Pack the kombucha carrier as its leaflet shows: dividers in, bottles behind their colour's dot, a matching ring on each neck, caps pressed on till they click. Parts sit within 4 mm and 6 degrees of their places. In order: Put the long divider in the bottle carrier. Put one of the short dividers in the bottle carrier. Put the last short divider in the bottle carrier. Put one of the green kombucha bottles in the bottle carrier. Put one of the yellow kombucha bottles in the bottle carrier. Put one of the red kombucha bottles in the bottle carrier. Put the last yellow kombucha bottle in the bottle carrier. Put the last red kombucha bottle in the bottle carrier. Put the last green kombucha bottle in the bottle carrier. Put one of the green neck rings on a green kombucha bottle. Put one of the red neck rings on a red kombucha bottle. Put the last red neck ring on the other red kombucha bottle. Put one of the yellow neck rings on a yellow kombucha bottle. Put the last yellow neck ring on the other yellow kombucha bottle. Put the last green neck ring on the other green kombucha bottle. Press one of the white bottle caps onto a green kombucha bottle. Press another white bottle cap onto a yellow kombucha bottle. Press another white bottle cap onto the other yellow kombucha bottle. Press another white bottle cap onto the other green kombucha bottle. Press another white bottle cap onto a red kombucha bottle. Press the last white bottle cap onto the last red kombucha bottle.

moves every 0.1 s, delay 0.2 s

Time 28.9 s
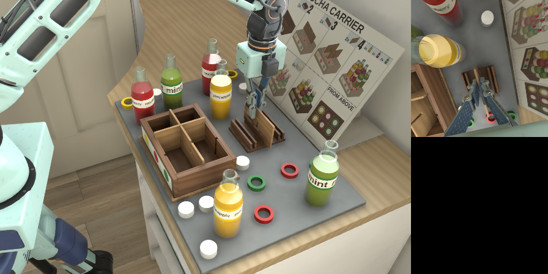C543 R531664455500600500590500543004e463555414

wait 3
R501491500
R501481500
R500467500
R498459498500503500500
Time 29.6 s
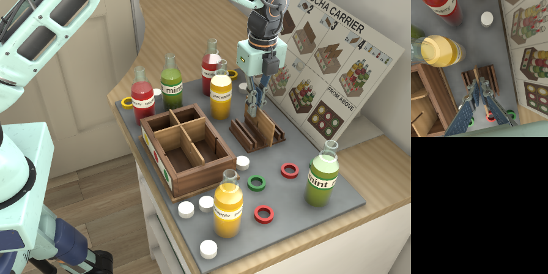C543 R531662455500600500590500543004e463555414

R491461492500513501500
R483469485500524501500
R477480480500531501500
R474488477499534501500
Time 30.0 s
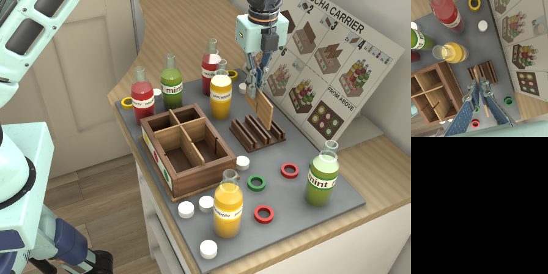C543 R528646452500600500595500531004e458548411

R473493476499536501500
R474495476499536501500
R474496477500536501500
R475497477500536501500
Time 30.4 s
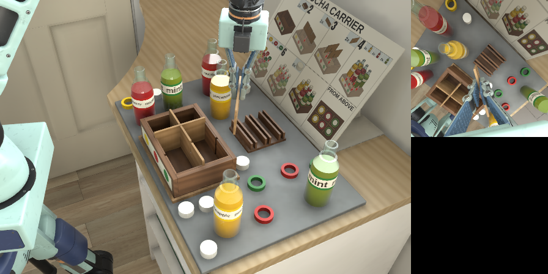C543 R517641442500600500598500480004e447537406

R474497477499535501500
R473499476499535501500
R472502475499533501500
R475506477499529500500
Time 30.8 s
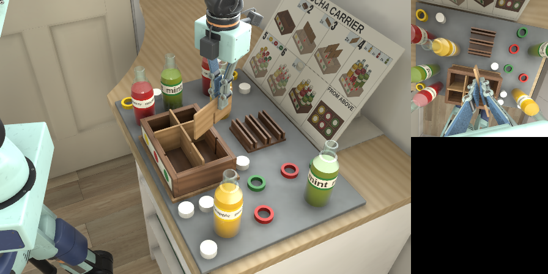C543 R506640432500600501574500432004e436530402

R483510485499519500500
R492511493500509501500
R498507498500504501500
R500503499
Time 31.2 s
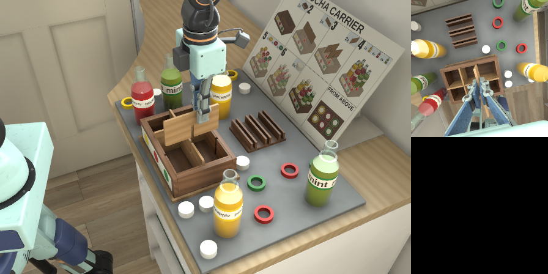C543 R497643424501600500545500411004e427526397

R500500500
hold
hold
R500501500
R500503501499500499500
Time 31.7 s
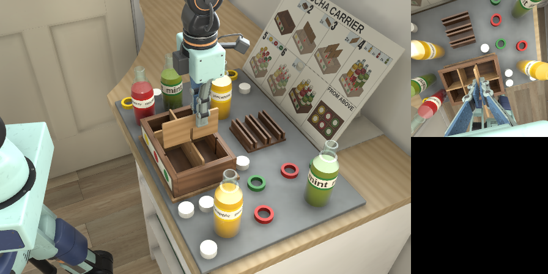C543 R497644424500600500543500410004e428526397

R500504501498501499500
R500505500
R500505500
R499505500
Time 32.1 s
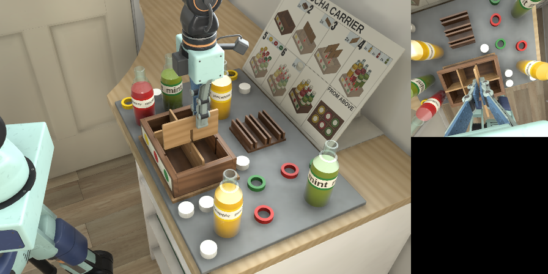C543 R497645424501600499542498409004e428527398

R499505500
R500505500
R501505500
R500505500
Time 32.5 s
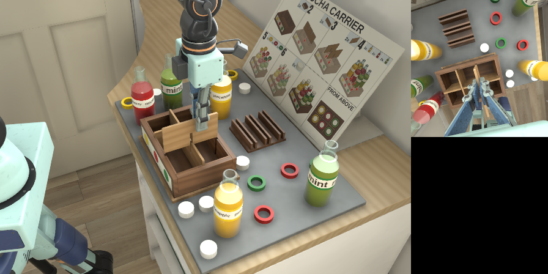C543 R497648424501600499542498409004e429527399

R500505500
R500505500
R500505500
R500503500
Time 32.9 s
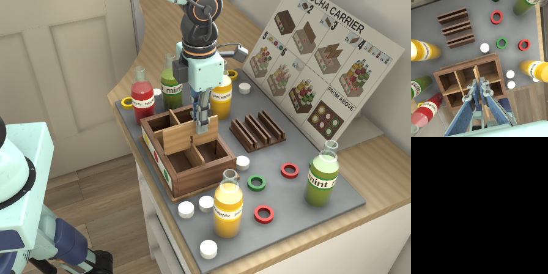C543 R497650424501600499542499409004e430528400

R500502500
hold
hold
hold
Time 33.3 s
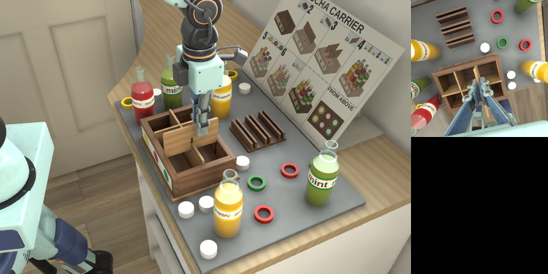C543 R497651424501600499542498409004e431528400

R500505500
R500512500e504504507
R500518500
R500520500
R500518500
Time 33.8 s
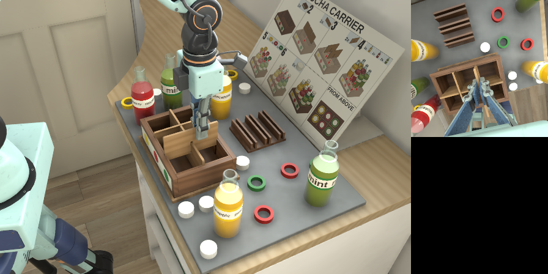C543 R497655424501600499543499409004e432529401

R499515500
R500511500
R500508500
R500504500
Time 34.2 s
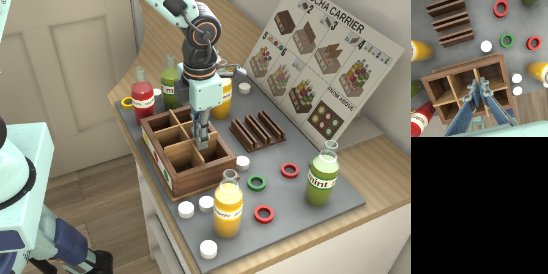C543 R497662424501600499543498410004e436531404

hold
hold
R500501500500500500516
R500500500
hold
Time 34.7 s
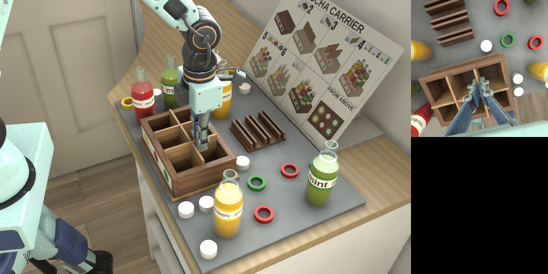C543 R497663424501600499543499409004e437532405

hold
hold
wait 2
R500492500
R500482501
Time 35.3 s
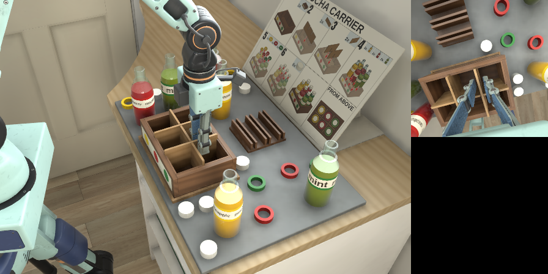C543 R497663424501600499542499409022e437532405

R500468502
R498460506500500500533
R494458518
R489462532
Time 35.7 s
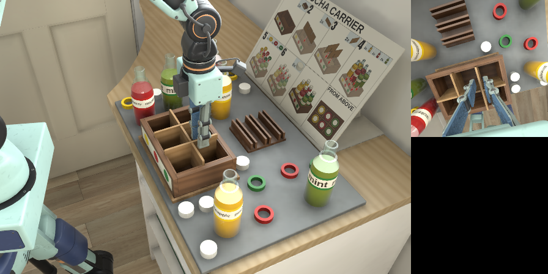C543 R497656424501600499543499410022e433529402

R485468545500500501500
R482475553
R481480557
R481483558
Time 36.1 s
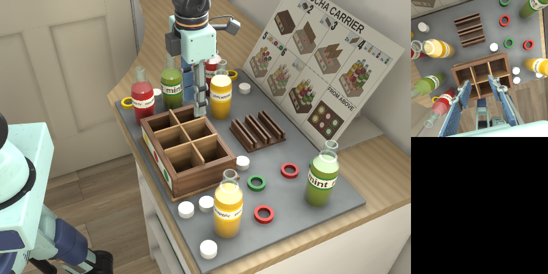C543 R493639437501600499543499409054e425526400

R481485556
R481486555
R484492547
R487498538
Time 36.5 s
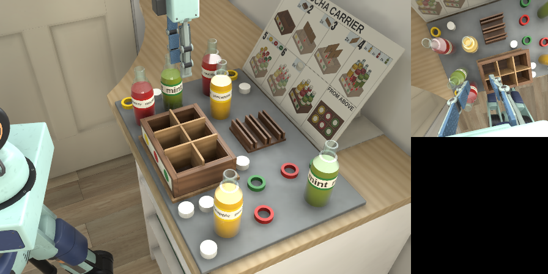C543 R484631461501600499542499409055e424528407

R493505522
R497509510
R500507502
R500503500
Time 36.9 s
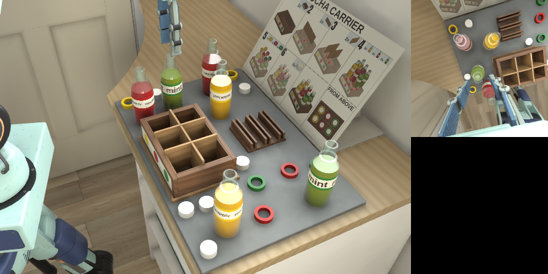C543 R478630477501600499542499409055e425531414

R500500500501499500500
R500500500
hold
hold
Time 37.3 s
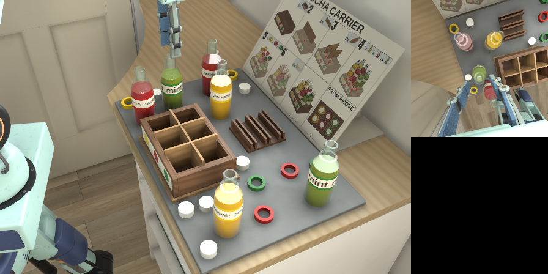C543 R478631478501600500543500410055e425531415

hold
R500506500e498501504
R500512500
R499519500
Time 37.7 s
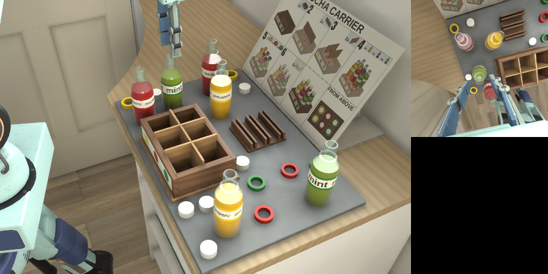C543 R478632478501600500543500410055e425531415

R499521500
R500518500
R500512500
R500505500
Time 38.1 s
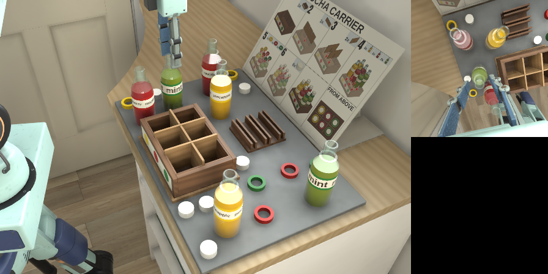C543 R478640478500600500543500410055e425533417

hold
hold
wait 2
R500500500500501500460
R500500500500501501460
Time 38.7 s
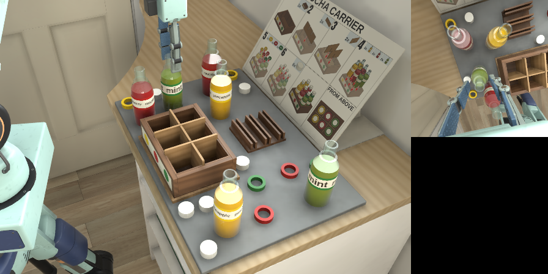C543 R478642478500600500543500410055e426533418

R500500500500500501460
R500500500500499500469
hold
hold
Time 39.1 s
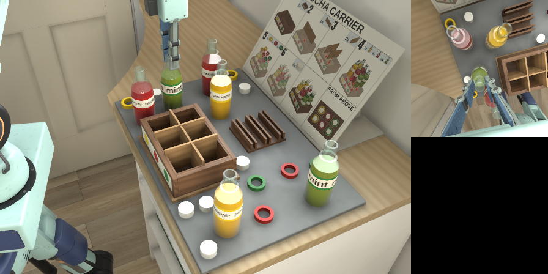C543 R478642478500600500543500410025e426533418

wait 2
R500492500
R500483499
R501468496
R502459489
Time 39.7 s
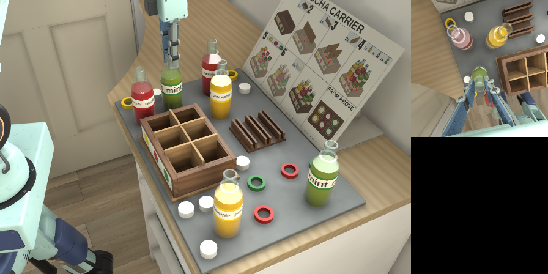C543 R478641478500600500543500410025e426533418

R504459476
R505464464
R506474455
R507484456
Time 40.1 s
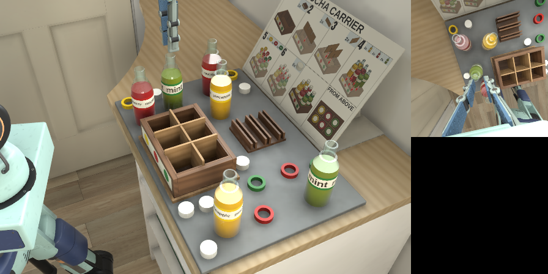C543 R479625473500600500543500410023e422529410

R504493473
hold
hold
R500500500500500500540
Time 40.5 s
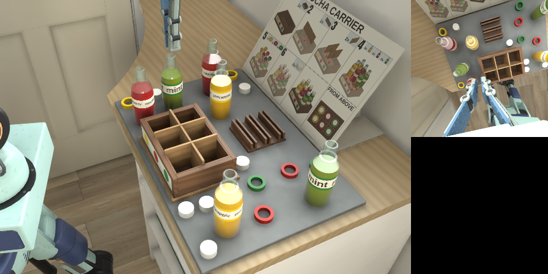C543 R481617456500600501543501410011e418524399

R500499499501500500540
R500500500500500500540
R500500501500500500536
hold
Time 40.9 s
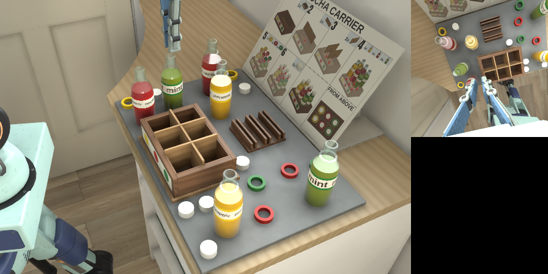C543 R481617456500600501543501410019e418524399

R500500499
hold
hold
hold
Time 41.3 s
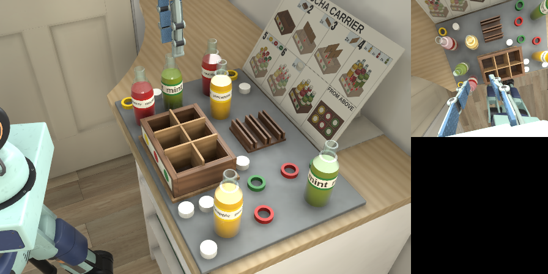C543 R481617456500600501543501410055e418524399

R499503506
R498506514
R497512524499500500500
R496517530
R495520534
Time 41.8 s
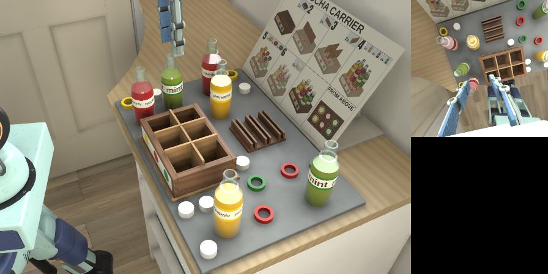C543 R481618459500600501543501410055e419525401

R495522533
R497524527
R497526519
R498527510
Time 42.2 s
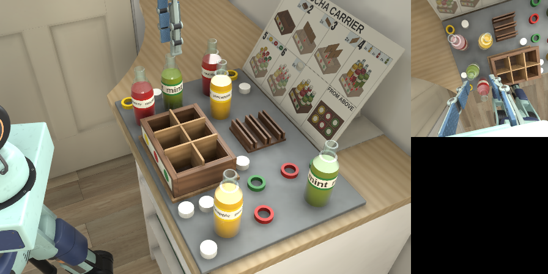C543 R479627473500600500543500410055e423529411

R499527503
R500521500
R500514500
R500506500
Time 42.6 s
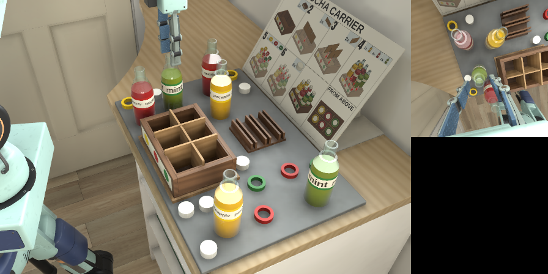C543 R478638478500600500543500410055e426533417

hold
hold
hold
hold
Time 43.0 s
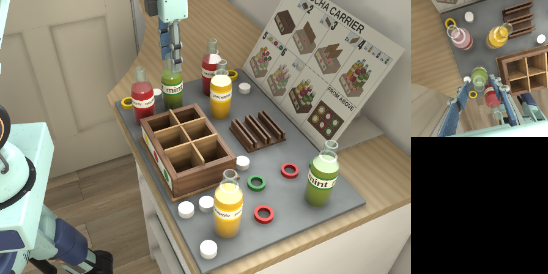C543 R478642478500600500543500410055e427533418

R500500500500500500460
R500500500500500500460
R500500500500500500460
R500500500500500500463
hold
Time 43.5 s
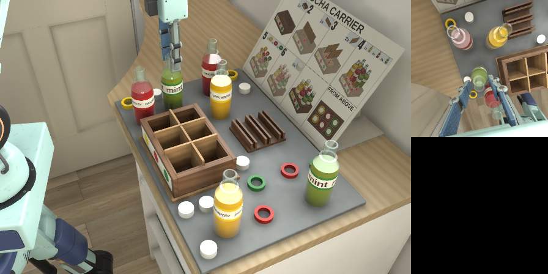C543 R478642478500600500543500410043e427533418

hold
hold
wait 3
R500492500
R500483499
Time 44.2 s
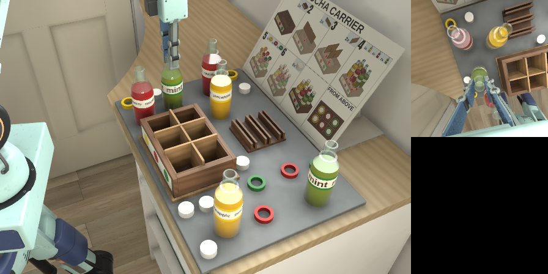C543 R478642478500600500543500410025e427533418

R501468496
R502456490
R504456477
R505463464
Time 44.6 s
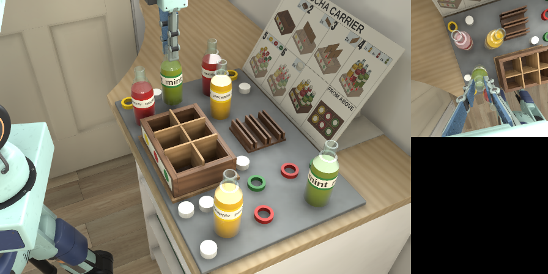C543 R478633477500600500543500410025e426532415

R506473453
R508480448
R508487446
R508491445
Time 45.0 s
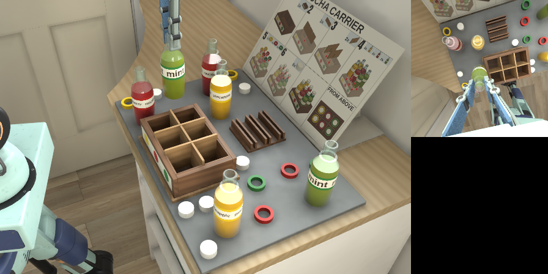C543 R481618460500600501543501410025e420526403

R507492445
R508492445
R508494446
R508497446
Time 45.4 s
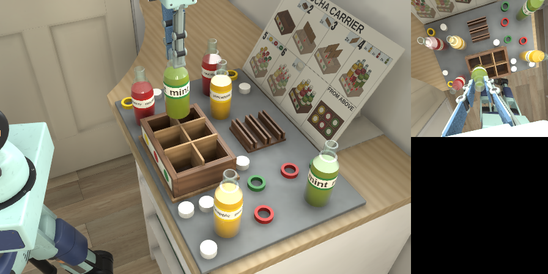C543 R484615437500600501543501410025e414522391

R507502453
R505507464
R503511479
R501510490
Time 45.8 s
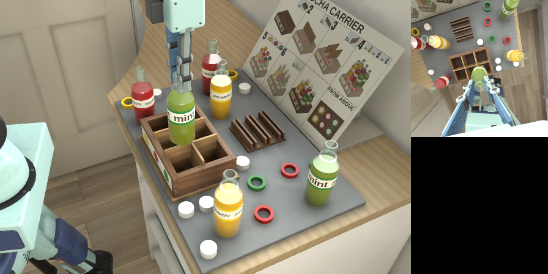C543 R488615415500600501543501410025e410521384

R500506497
hold
hold
hold
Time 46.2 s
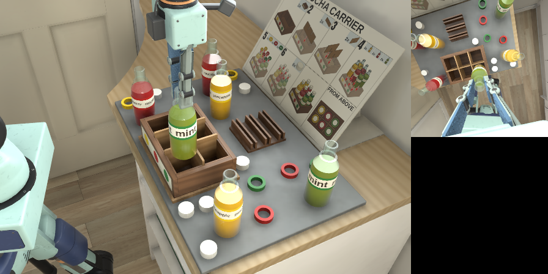C543 R488619411500600500543500410025e410521383

hold
R500504500
R500509500
R500514500
R500517500
R499524499
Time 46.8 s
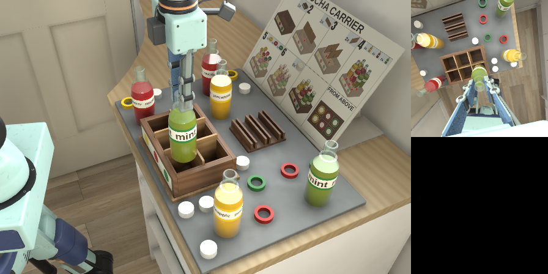C543 R489622411500600500543500410025e410521383

R500528499
R500527500
R500522500
R499514500
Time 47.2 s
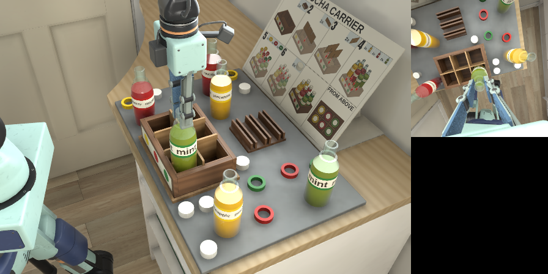C543 R489633411500600500543500410025e414522386

R499508500
R500503500
hold
hold
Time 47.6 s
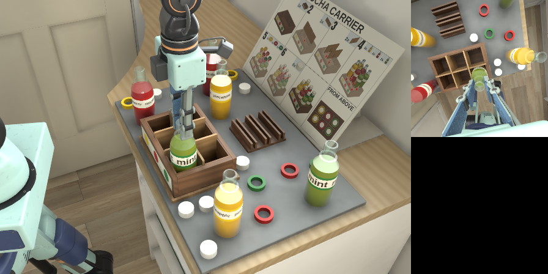C543 R488639411500600500543500410025e417523388

R500501500500500500515
hold
hold
hold
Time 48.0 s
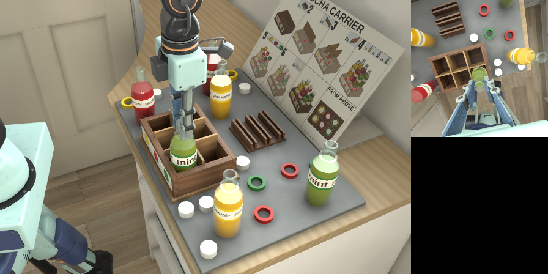C543 R488639411500600500543500410029e418523388

hold
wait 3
R500491500
R501481499
R503474495
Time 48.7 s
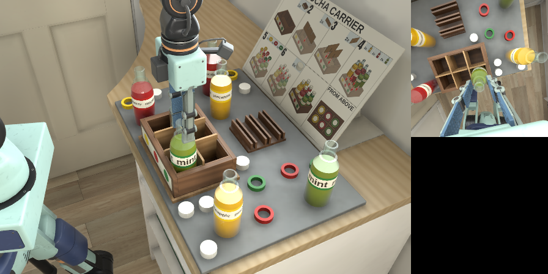C543 R488639411500600500543500410040e418523389

R508473488500500500515
R519478474
R529486460
R534495452
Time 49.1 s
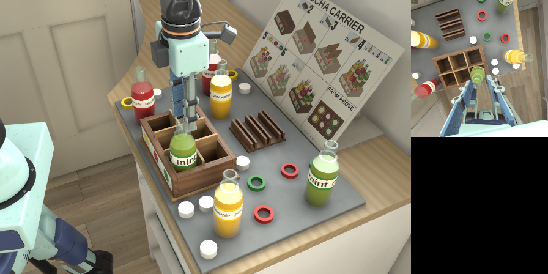C543 R490629408500600500543500410040e414522386

R535500450e527506508
R532506454
R526510464
R515513478
